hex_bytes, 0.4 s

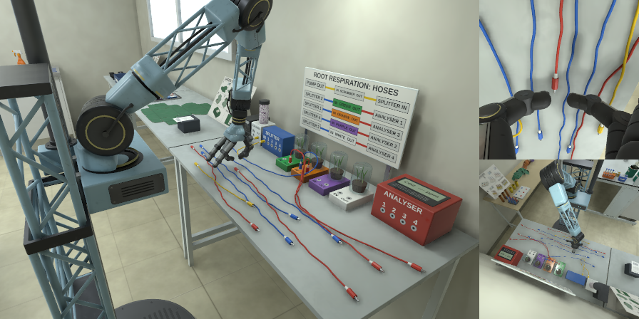R -15 593 1244, -6 100 4, -85 -3 -52, 22, tips 0 -24 158, 30 124 157, 0 22 160, -30 124 157. Base. Camera 659, 0 43 90, 100 0 0

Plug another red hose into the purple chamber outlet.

8057F49097E27E9834DA6800800800800800800800800800800800800800800800
